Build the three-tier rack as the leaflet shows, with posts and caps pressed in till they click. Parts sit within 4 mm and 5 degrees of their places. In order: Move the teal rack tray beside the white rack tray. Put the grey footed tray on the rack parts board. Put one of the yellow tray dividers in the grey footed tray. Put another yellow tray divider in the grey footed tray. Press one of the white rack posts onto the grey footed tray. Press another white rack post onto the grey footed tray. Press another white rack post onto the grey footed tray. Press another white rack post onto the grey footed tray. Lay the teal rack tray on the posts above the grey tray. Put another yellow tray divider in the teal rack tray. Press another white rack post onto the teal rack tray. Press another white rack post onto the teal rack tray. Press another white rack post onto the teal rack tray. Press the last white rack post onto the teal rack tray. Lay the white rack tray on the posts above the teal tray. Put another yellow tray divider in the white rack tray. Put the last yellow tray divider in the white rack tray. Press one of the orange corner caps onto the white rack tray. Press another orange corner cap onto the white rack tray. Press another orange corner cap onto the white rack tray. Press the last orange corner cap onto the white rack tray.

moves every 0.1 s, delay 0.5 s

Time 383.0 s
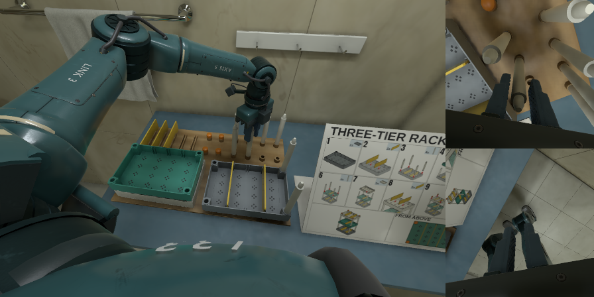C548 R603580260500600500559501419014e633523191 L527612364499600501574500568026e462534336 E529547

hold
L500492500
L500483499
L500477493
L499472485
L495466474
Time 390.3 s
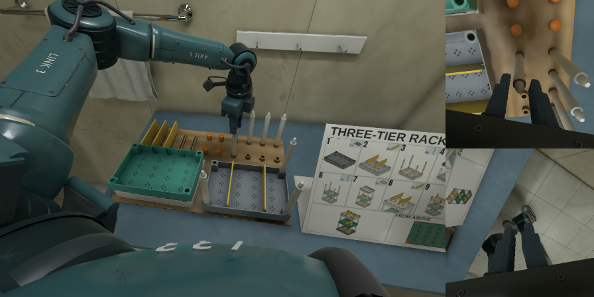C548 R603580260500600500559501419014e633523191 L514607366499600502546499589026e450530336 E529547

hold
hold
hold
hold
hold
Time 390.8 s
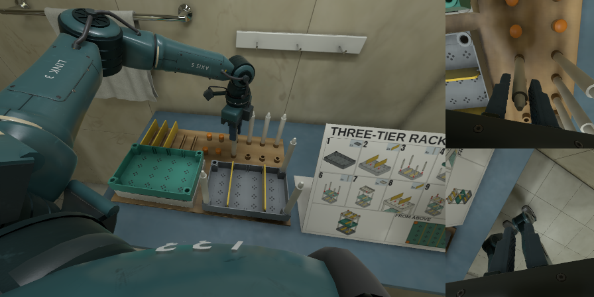C548 R603580260500600500559501419014e633523191 L514612366499600502546499589024e451532336 E529547

L500492500
L499484499500499500500
L495480495500496500500
L490480490500491500500
L484478484499483500500e479484494
L479477478499476500500e472483491
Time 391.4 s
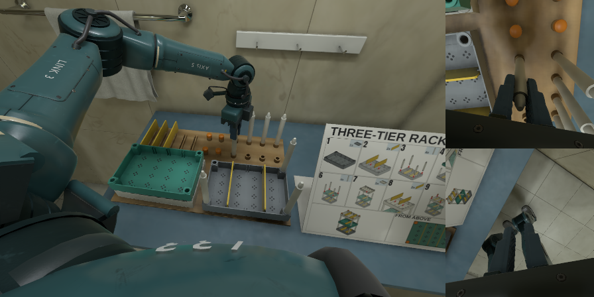C548 R603580260500600500559500419014e633523191 L514610366499600502546499589016e450531336 E529547

L476483474500474500500e469488490
L476492473500476500500e470494490
L480500477499483500500e477498492
L486504484499492500500
L493504492
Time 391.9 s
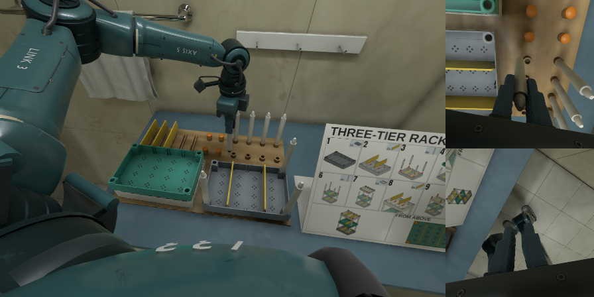C548 R603580260499600500559501419014e633523191 L509600360500600501527499596016e444525334 E529547

L498502498500499500500
L500500499
hold
L500500500
L499502500
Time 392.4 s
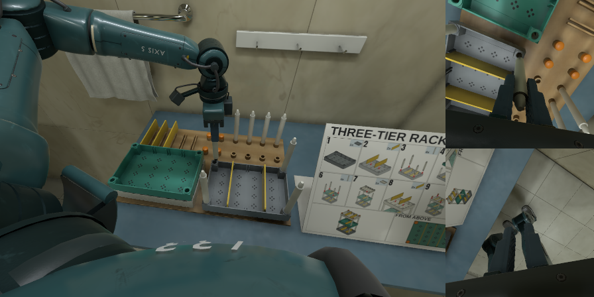C548 R603580260500600500559501419014e633523191 L499597349500600501496499600016e429522329 E529547

L498504500
L498506500
L499508501
L500508501
L500508500
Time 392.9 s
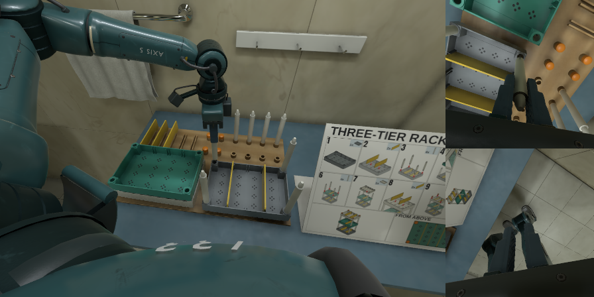C548 R603580260500600500559501419014e633523191 L499598348500600501496499600016e429522329 E529547

L500509500
L500509500
L500509500
L500511500
hold
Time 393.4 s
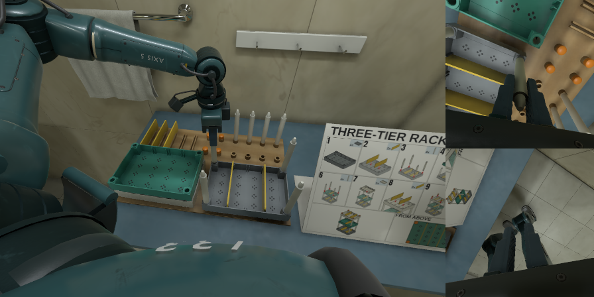C548 R603580260500600500559501419014e633523191 L498601349500600501496499600016e429524329 E529547

hold
L499506500
L499502500499500500510
hold
L500501500
hold
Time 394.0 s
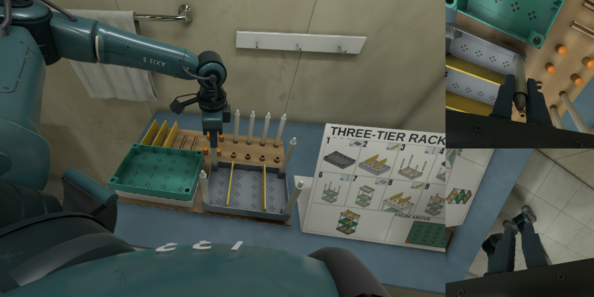C548 R603580260500600500559501419014e633523191 L498603349500600502496498600016e429525330 E529547

hold
hold
L500491500
L500481500
L499474500
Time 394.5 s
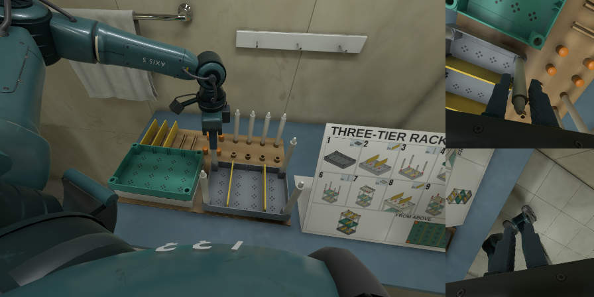C548 R603580260500600500559501419014e633523191 L498603349500600501496499600026e429525330 E529547

L498471500e496487495
L492473499500502500500
L483480500500503500500
L471500505500504500500
L462520510500506500500
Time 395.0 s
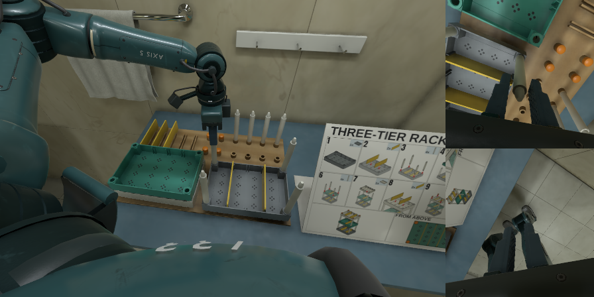C548 R603580260500600500559501419014e633523191 L498596349500600501496499600026e428522328 E529547

L457534514500508501500
L457540517500509501500
L464537515500507500500
L470532512500505500500
L479525508500503500500
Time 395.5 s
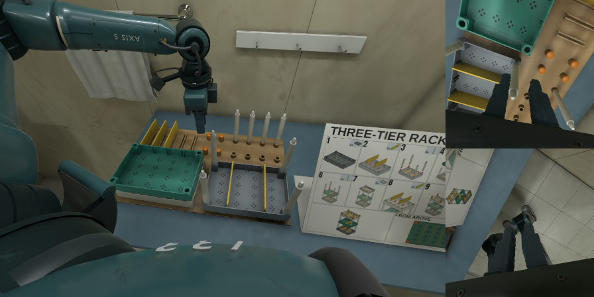C548 R603580260499600500559501419014e633523191 L486592350501600501503499600026e417524323 E529547

L486519505
L493510503
hold
L500500500
hold
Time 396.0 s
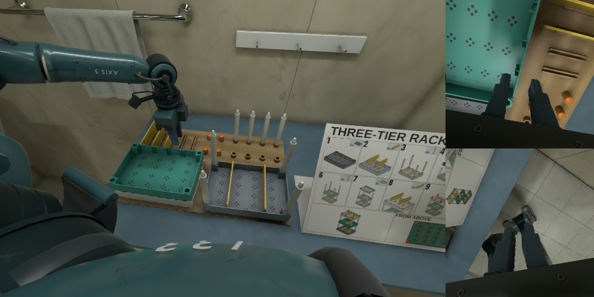C548 R603580260500600500559501419014e633523191 L467610357500600500515500599026e408533318 E529547

L500501500
L500506500
L500512499500500500489
L500518499e501509502
L500521499e501511502
L500520500
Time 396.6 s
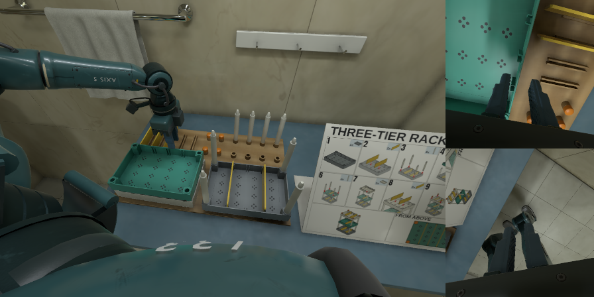C548 R603580260500600500559501419014e633523191 L465613358500600501515499599026e407534317 E529547

L501515501
L500508500
hold
hold
L500500500500500500485
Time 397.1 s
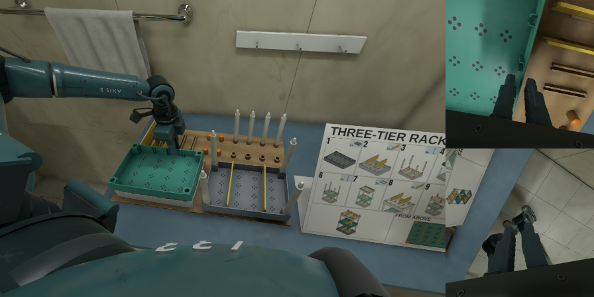C548 R603580260500600500559500419014e633523191 L465622358500600500515500599015e408537318 E529547

hold
hold
hold
hold
hold
L500491500
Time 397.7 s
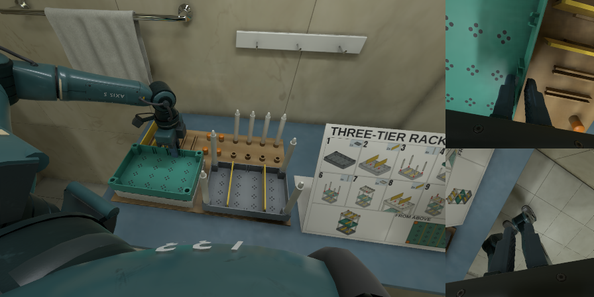C548 R603580260500600500559501419014e633523191 L465625358500600501515499599011e409538319 E529547

L500481500
L500466499
L499454498
L501445496
L503443493
L509444488
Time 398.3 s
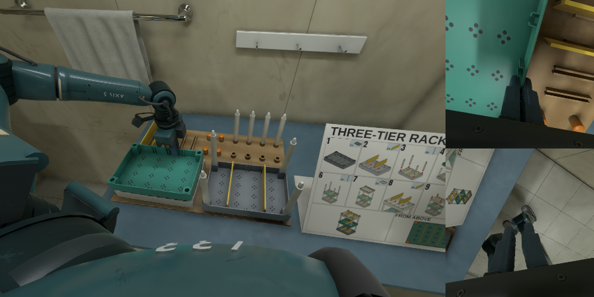C548 R603580260500600500559500419014e633523191 L465624358500600501515499599003e408538319 E529547

L518449483e505486503
L532460479500500501500e515480511
L544473477
L551486478
L554494480499500500500
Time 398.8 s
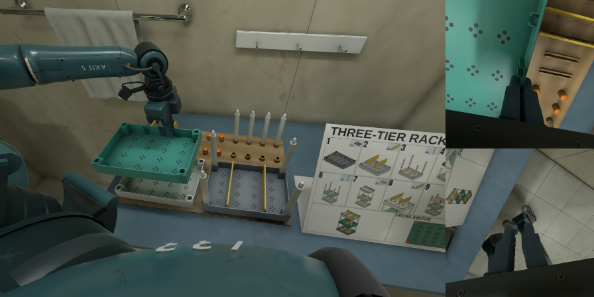C548 R603580260500600500559500419014e633523191 L466595355500600501514499599003e403533314 E529547

L556500481499499500500
L557503482e551486521
L557506483e553488517
L553507485e551493513
L545507488e545497509
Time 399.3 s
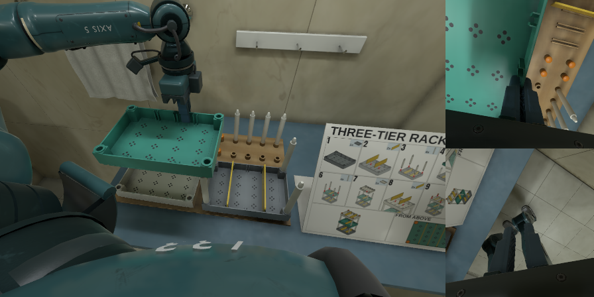C548 R603580260500600500559500419014e633523191 L488579344499600502514498599003e419523324 E529547

L537507490e537498505
L528506491
L520504493
L510502497
L503501499
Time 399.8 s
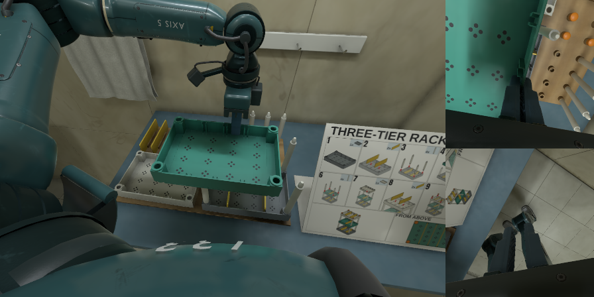C548 R603580260500600500559500419014e633523191 L516581336499600502513499599003e442518332 E529547

hold
L500499500
L500499502499500500500
L501499511
L503500521
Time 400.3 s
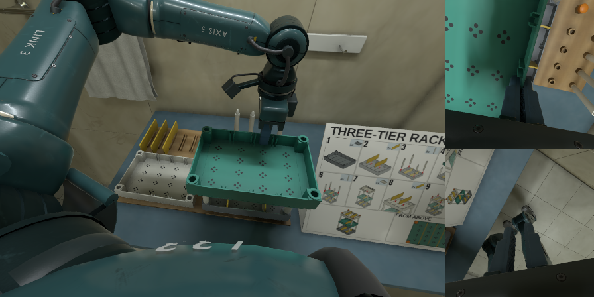C548 R603580260500600500559500419014e633522191 L530584332500600502513498599003e455518333 E529547

L506502528
L506503530
L504505522
L502507510
L500507503
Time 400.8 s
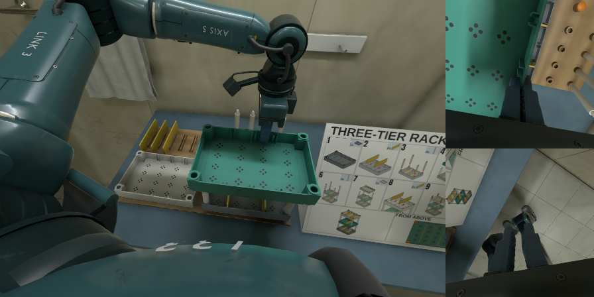C548 R603579260500600500559501419014e633523191 L530584335500600501513499599003e456518334 E529547

L500507500
L500508500499500500500
L500508500
L500507500
L500505499
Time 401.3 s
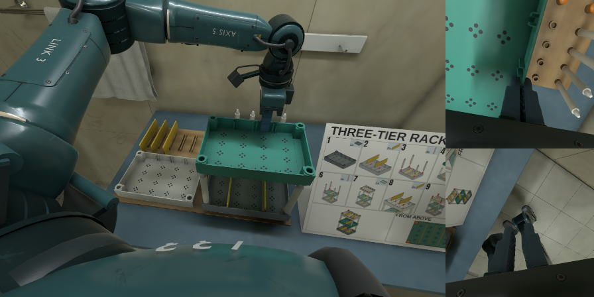C548 R603579260500600500559501419014e633523191 L532587347500600501513499599003e459522334 E529547

L500503499
hold
L500500500
hold
L500501500500500500511
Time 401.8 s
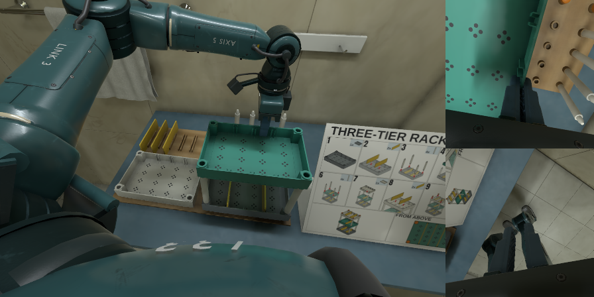C548 R603579260500600500559500419014e633523191 L532591347500600501513499599003e459524335 E529547

hold
hold
hold
hold
hold
L500491500500500500514
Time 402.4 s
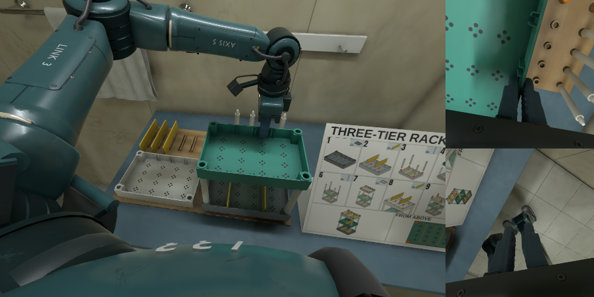C548 R603580260500600500559501419014e633523191 L532592347500600501513499599014e459524335 E529547

L500483500
L500479500
L498479501
L491482508500502500500
L480486515500506500500e483493498
L466491523500514500500
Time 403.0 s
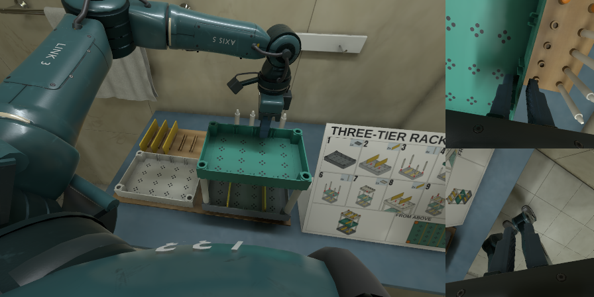C548 R603580260500600500559500419014e633523191 L532589347500600501513499599024e459523335 E529547

L455497527500521500500
L452506525500524500500
L454512521500526500500
L457516518500528500500
L461518514500528500500
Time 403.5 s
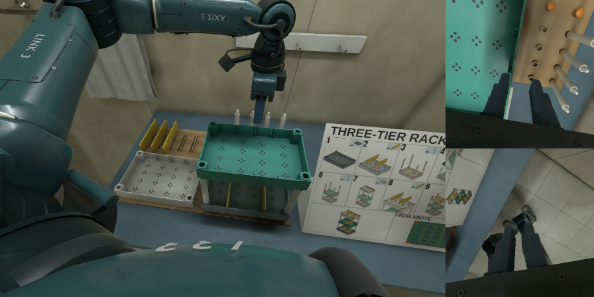C548 R603580260499600500559501419014e633523191 L526579351500600501521499598028e454519334 E529547

L462521512500528500500e472510491
L463523510501527500500e475510491
L464524508501527500500e475512490
L464526507500528500500e478511490
L463528507500528500500
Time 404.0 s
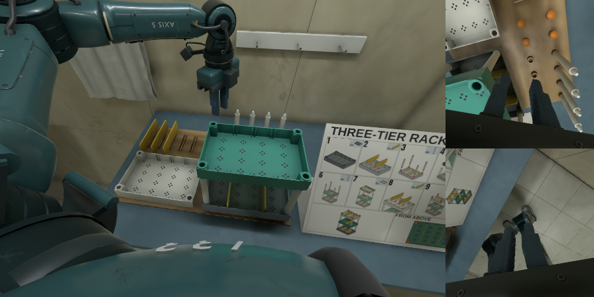C548 R603580260499600500559501419014e633523191 L498586364501600500568499573028e430527330 E529547

L462530507500527500500
L460533506500526500500
L460534506501525500500
L464532504501520500500
L469528503500514500500
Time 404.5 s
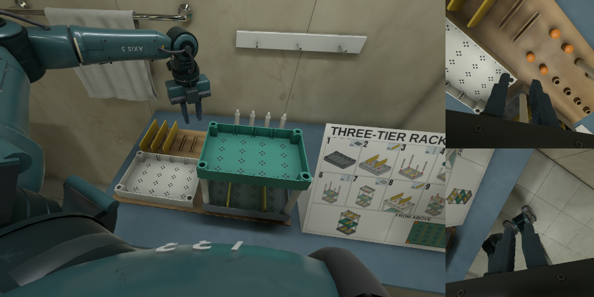C548 R603580260499600500559501419014e633523191 L479598368501600500594499533028e419531326 E529547

L478522503500507500500
L486516503
L494508502
L498502501
hold
